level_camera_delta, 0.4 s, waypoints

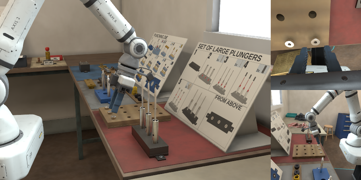R -81 333 1007, -36 93 -11, 29 0 -96, 32. Camera 392, 0 26 97, 100 2 0

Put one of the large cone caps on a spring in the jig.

R500526500500500500500
